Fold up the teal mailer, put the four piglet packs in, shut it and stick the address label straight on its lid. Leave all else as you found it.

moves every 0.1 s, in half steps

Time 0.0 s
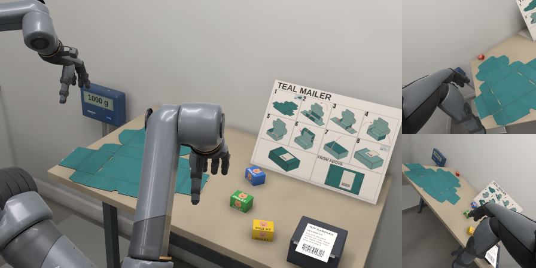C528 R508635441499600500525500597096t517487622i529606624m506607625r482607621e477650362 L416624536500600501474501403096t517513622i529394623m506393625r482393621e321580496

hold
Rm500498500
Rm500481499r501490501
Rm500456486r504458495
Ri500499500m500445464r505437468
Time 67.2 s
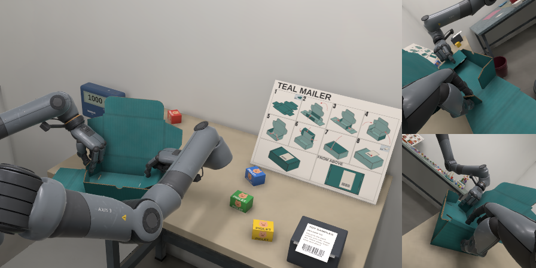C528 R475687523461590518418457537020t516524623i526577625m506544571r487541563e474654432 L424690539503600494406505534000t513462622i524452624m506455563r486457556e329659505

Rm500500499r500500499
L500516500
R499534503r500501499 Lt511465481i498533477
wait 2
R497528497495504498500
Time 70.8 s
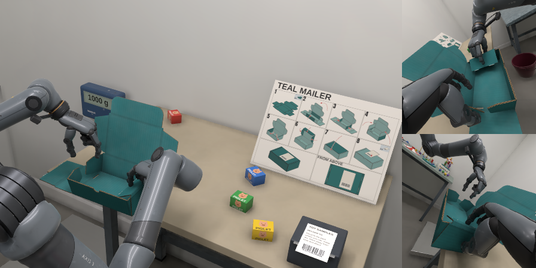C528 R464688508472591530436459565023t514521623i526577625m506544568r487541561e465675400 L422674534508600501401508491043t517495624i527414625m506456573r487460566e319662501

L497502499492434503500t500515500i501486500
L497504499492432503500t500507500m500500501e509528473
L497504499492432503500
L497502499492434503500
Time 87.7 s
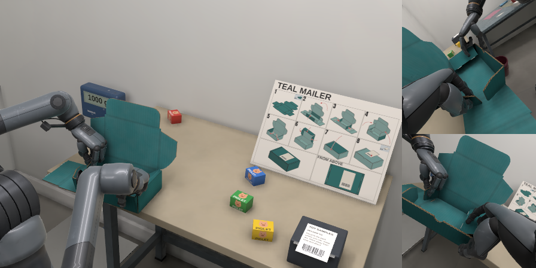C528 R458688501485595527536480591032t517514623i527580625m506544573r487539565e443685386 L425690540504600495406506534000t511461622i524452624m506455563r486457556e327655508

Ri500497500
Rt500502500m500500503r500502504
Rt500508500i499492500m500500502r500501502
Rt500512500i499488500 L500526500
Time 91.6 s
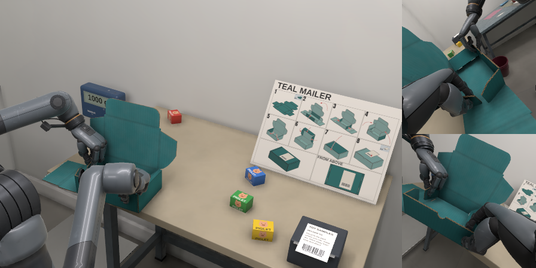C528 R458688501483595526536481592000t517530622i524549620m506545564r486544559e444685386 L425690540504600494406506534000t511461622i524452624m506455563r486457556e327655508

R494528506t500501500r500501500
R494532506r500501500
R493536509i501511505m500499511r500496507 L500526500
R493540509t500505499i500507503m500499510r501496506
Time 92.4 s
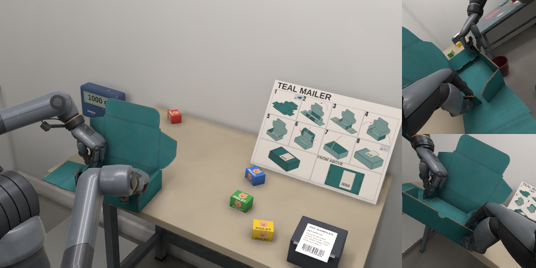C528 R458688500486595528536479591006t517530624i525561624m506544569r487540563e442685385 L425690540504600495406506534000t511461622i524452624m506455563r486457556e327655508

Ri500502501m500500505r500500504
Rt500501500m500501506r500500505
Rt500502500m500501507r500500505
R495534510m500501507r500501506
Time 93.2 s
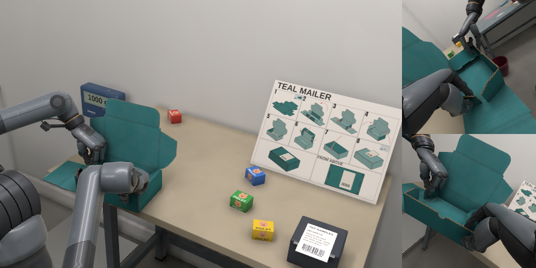C528 R458688500485596525536482591005t517531624i525562625m506543575r487540568e443685386 L425690540504600495406506534000t511461622i524452624m506455563r486457556e327656508

R508498504496500499500t500487500i501512500
R510498503497500497500t500480499i501515500m500501505
R512498504496500495500t500485499i501515499m500502502r500501501
R514498503495500493500t500493499i501512499m500499495r500500498
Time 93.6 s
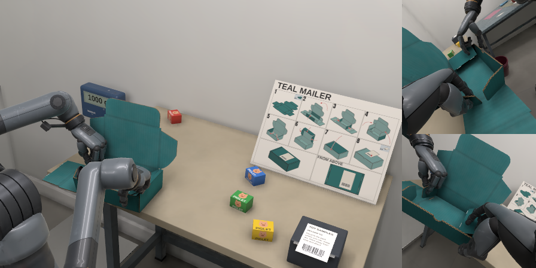C528 R460686500488597522536483592034t517512623i527579625m506546583r487542571e445685388 L425690540504600494406506534000t511461622i524452624m506455563r486457556e327655508

R517500505497502491500t500499500i501508499m500498494r500499496
R515504505497502491500m500498494
R513506506495502493500i500502500
R512506509495502493500i500500501m500500498r500499499
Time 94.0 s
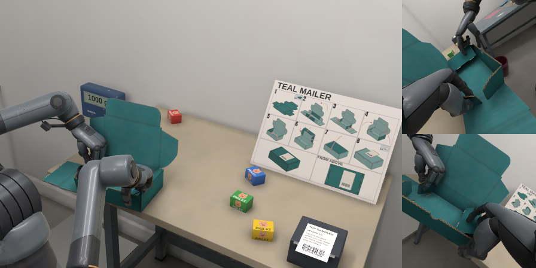C528 R462686500495598520536483592036t517512623i527585624m506544576r487540568e447684389 L425690540504600494406506534000t511461622i524452624m506455563r486457556e327655508

R512506509497502492500i500498501r500500499
R511506507498502494500i500497501
R509506507i500496500
R509504507i499496500
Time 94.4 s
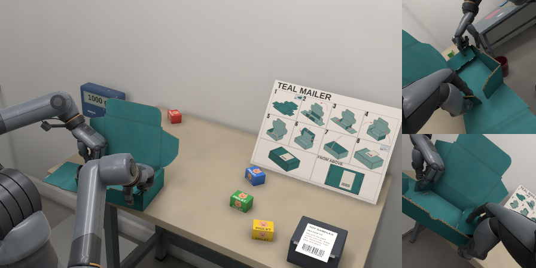C528 R464686501498598520536482592035t517512623i527583625m506544575r487541567e448684390 L425690540504600494406506534000t511461622i524452624m506455563r486457556e327655508

R509504507498500501500i500496500
R509506507i500496500
R506506506
Ri500497500
hold
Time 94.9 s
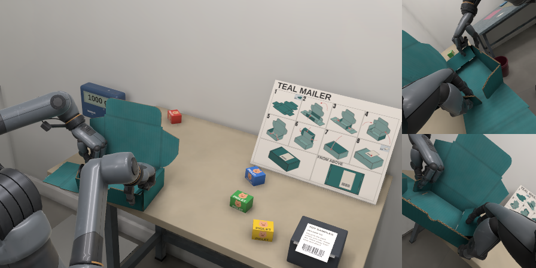C528 R464686502498598519535483592033t517512623i527580625m506544575r487541567e449684391 L425690540504600494406506534000t511461622i524452624m506455563r486457556e327655508

hold
R508506504500492506500
R511506502502482512500
R513506502501480515500
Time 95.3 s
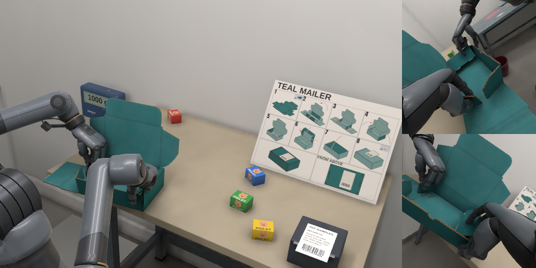C528 R465686502491598520528483594033t517512623i527580625m506544575r487541567e450683390 L425690540504600494406506534000t511461622i524452624m506455563r486457556e327655508

R511506502498484513500
R509510501498488511500
R506514500496494508500
R504520501495498504500
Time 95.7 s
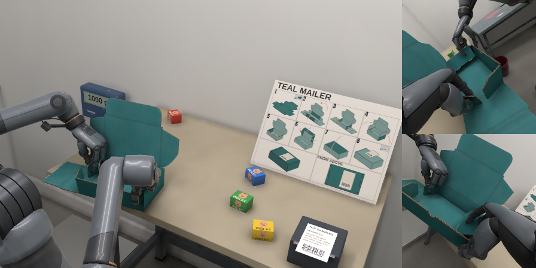C528 R466686502484597519522485596033t517512623i527580625m506544574r487541567e453682390 L425690540504600494406506534000t511461622i524452624m506455563r486457556e327655508

R503524503
Rt500502500i500496500
R503522501t500508500i499492500
Rt500512500i499488500
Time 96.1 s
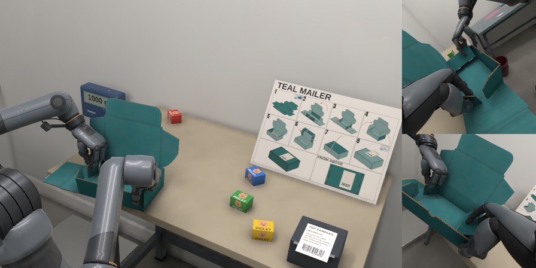C528 R466687502484597519521485596028t517517623i526579625m506544572r487541567e453682390 L425690540504600495406506534000t511461622i524452624m506455563r486457556e327655508

Rt500511500i499488500
Rt500498500i499487499
Rt501513497i499485496m500500501r500500499
Rt503528492i498472490m500500498r500500497
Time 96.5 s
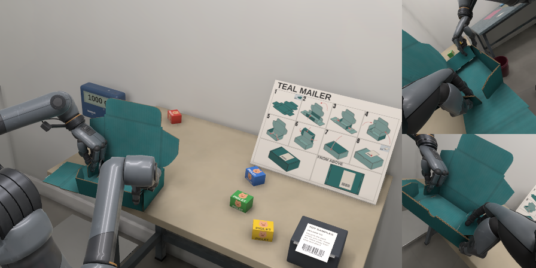C528 R465687502484597519521485597023t517519623i526573625m506544572r487541566e453682390 L425690540504600495406506534000t511461622i524452624m506455563r486457556e327655508

Rt504539486i497462484m500500497
Ri497467486m500500497r500500497
R506518504t505534486i498477489m500500497r500500497
R504512505t504526490i499486494m500500497r500500497
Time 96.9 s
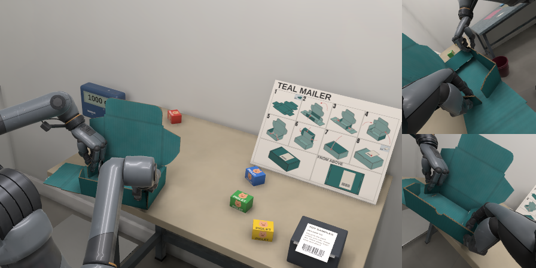C528 R465688502484597518521486597000t516536620i524550618m506545568r487541562e453682390 L425690540505600495406506534000t511461622i524452624m506455563r486457556e327656508

Rt504524491i499487495m500500497r500500497
R504512505499500503500t503518494i499491497m500500497r500500497
R502514506t503512496i500496499m500500497 L500526500
Rt502505498i500501501r500501497
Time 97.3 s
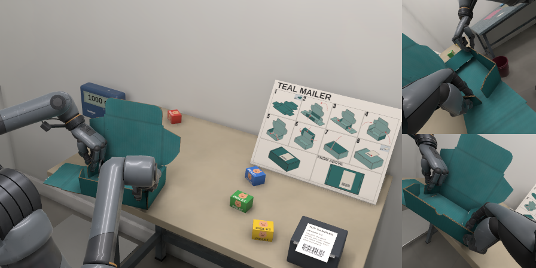C528 R465687502483597518522486597000t516536621i524550619m506545565r487541559e453682390 L425690540505600494406506534000t511461622i524452624m506455563r486457556e327656508

Rt501501500i500505503
Rt500498501i500507503
Rt500496501i501509503r500501499
Rt500501501i500505503m500500501r500501500
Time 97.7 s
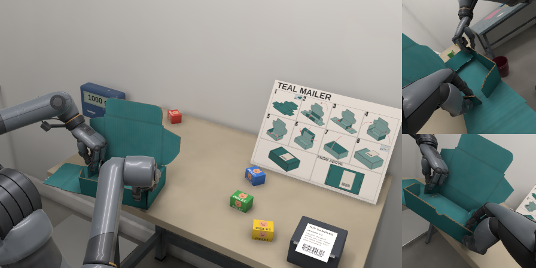C528 R465687502483597518522486597001t517533622i524556622m506545563r487542557e453682390 L425690540505600494406506534000t511461622i524452624m506455563r486457556e327655508

Rt500501501i500502502m500499502r500500502
Rt500499501i500503502m500499504r500499503
R503514503t501500500i500501500m500499504r500499504
R504520505t500497500i500504500m500500504r500499504
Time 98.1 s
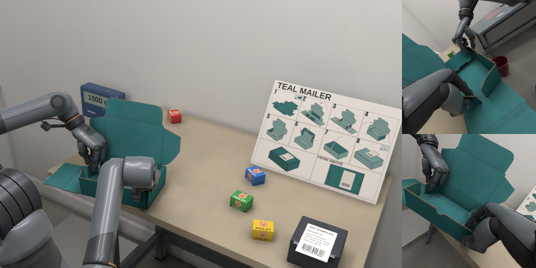C528 R465688502484597518521485597002t517533623i525560624m506543567r487541560e453682390 L425690540504600494406506534000t511461622i524452624m506455563r486457557e327655508

R506522504t500495501i501506501m500500508r500499506
R505526502i501507502m500500509r500499506
R507526502m500501509
R506504504498500501500t500499500m500502509 L506504504500500500500
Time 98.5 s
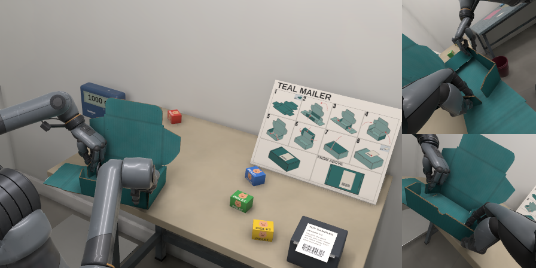C528 R465688502484597519521485596010t517528624i525566625m506543570r487540566e453682390 L425690540504600495406506534000t511461622i524452624m506455563r486457557e327655508

Rm500501507
R502508506m500501506
Ri500499499 Li497533477
Rm500501503
